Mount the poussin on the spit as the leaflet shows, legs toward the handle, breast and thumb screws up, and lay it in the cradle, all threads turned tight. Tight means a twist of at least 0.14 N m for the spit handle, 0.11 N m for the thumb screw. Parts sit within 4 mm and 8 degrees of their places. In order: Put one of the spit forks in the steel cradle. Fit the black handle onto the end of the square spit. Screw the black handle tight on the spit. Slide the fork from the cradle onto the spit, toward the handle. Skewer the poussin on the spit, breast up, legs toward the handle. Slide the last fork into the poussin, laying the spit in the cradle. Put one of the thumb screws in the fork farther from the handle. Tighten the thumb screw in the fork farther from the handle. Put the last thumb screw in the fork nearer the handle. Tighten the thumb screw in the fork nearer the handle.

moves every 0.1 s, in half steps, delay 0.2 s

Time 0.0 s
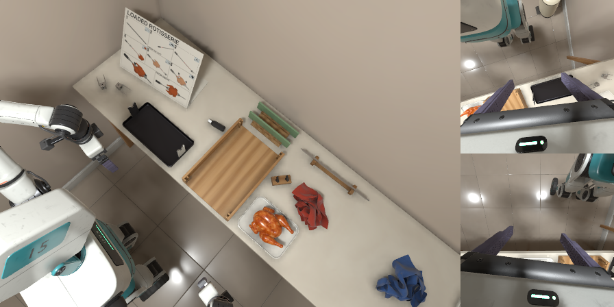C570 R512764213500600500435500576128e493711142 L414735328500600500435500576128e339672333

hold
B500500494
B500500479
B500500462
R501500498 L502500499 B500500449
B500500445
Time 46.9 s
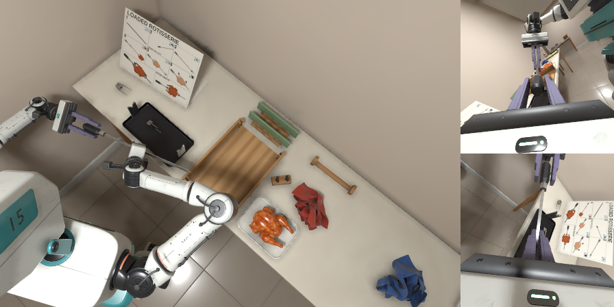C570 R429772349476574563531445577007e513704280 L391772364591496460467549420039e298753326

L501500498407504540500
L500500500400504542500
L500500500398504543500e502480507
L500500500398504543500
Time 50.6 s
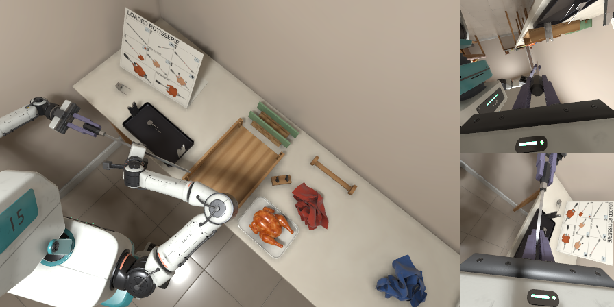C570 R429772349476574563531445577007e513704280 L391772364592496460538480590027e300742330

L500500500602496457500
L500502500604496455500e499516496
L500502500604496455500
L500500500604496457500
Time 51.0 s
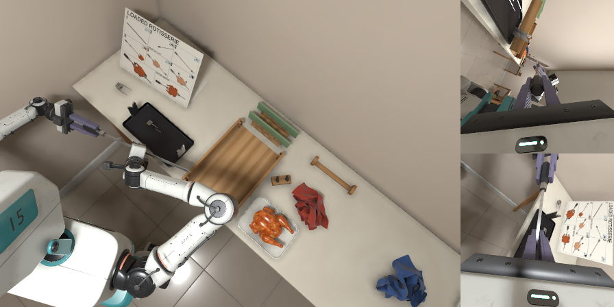C570 R429772349476574563531445577007e513704280 L391772364592496460516413546027e299746328

L500500500604496457500
L501500498604496455500e498514493
L500502500604496455500
L500500500604496457500
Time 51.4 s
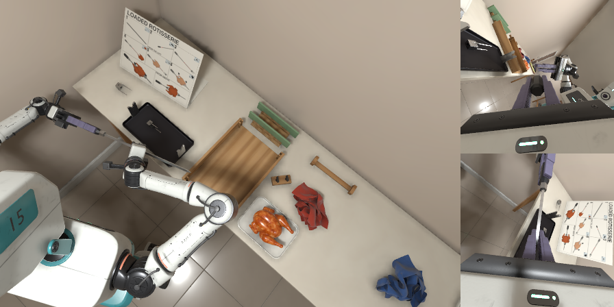C570 R429772349476574563531445577007e513704280 L391772364591496460483406470027e298750327

L500500500604496457500
L501500498604496455500e500514494
L501502498604496455500
L500500500604496457500
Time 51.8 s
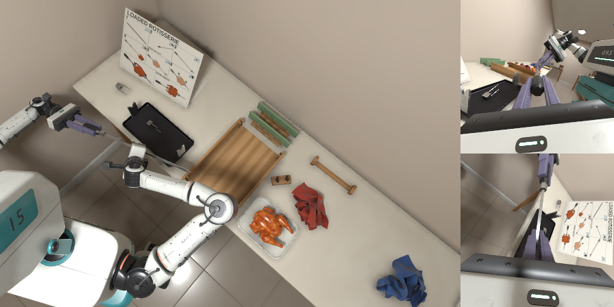C570 R429772349476574563531445577007e513704280 L391772364591496460461466415027e298755326

L500500500604496457500
L500502500600496458500e502514494
L500502500583496464500
L500500500564496475500
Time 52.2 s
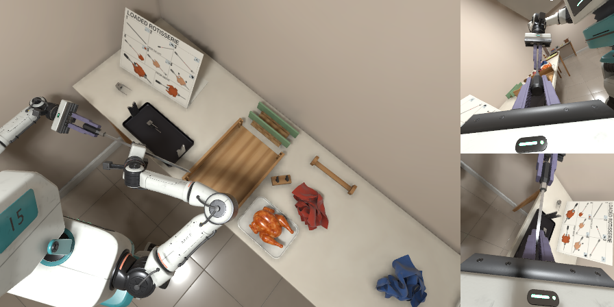C570 R429772349476574563531445577007e513704280 L391772364591496460467549419027e299759324

L500500500535498485500
hold
hold
hold
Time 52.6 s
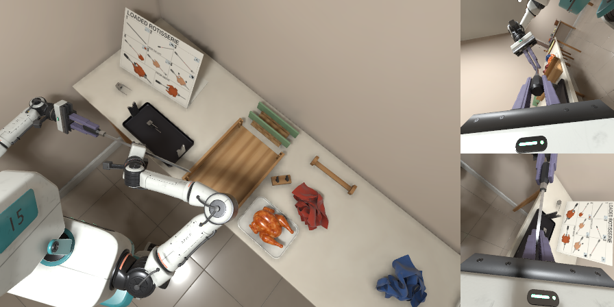C570 R429772349476574563531445577007e513704280 L391772364592496460483586452027e299761324

L500500500499500502512
hold
L500500500
hold
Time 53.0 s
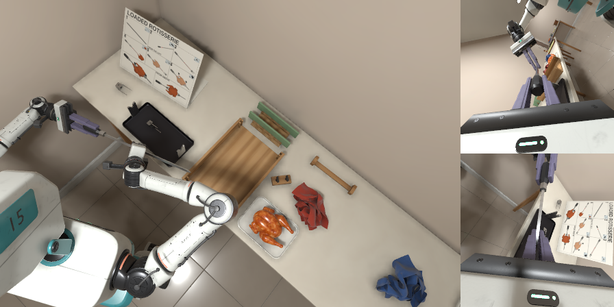C570 R429772349476574563531445577007e513704280 L391772364591496460483586452027e299761324

hold
hold
hold
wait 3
L500500500488500505500
